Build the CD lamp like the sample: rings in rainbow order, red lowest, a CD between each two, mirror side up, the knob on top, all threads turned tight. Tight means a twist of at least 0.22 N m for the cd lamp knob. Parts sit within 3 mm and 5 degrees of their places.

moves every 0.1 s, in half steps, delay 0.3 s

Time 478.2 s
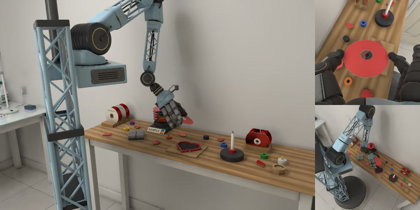C515 R532610596566572479470499405117t500427676i530616664m500566678r470616664e496445633

R584502441487528476500e522554510
R590502438488526478500e529554502
R592502437488524480500e536552495
R594502437489520484500e542546486
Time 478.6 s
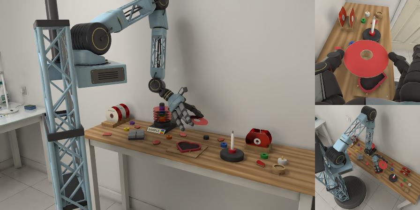C515 R549609583571557459450499413117t500427676i530616664m500566678r470616664e499455635

R591504435492516489500e543542479
R587506436495510493500e544534473
R577508444497506494500
R557512458
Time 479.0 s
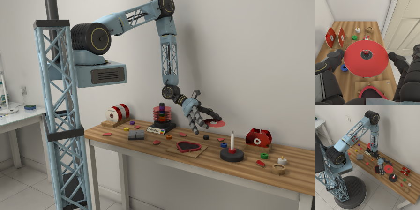C515 R568609569570544443437500422117t500427676i530616664m500566678r470616664e507465634

R536510477
R515506491
hold
hold
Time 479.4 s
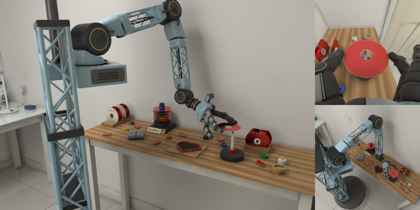C515 R582611558568541439434500425117t500427676i530616664m500566678r470616664e515471628

hold
R509504494
R518508488
R516516487
R509522492
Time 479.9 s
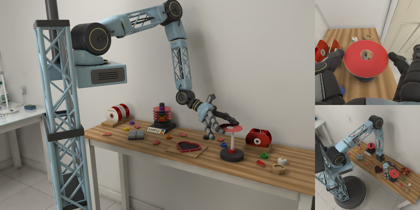C515 R583611558568541440434500425117t500427676i530616664m500566678r470616664e517472627

R502526500
R500528502
R500532500
R500538500
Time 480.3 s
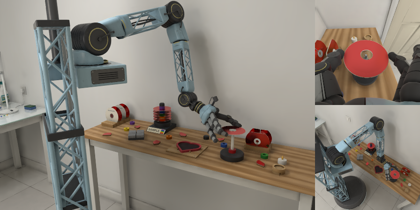C515 R586614556568541440434500425117t500427676i530616664m500566678r470616664e519475626

R498558500
R498572500
R500570500e505576505
R500556498500500498500t500503500i500499501m500498501r500499501e501562506
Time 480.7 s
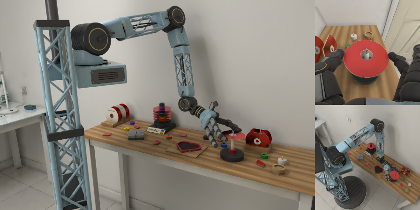C515 R586621556568541440434500425117t500427676i530616664m500566678r470616664e520482626

R500540500t500503500m500497501
R500524500m500496500
hold
Ri500500499r500500499
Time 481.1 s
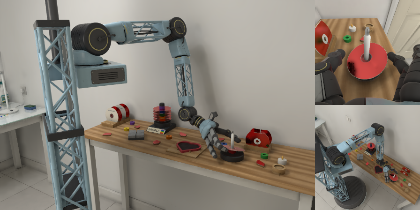C515 R586635556569540439434500425113t500429676i530616664m500564678r470616664e522496627

Rt500502500i500509492m500504500r500509492
R500500500
Rt500498500m500508500
Rt500494500m500509500
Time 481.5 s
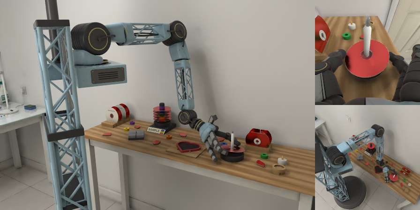C515 R586638556569540439434500425107t500430676i530615665m500561678r470615665e522499627

Rt500490500m500510500
Rm500507500
Rt500495499
hold
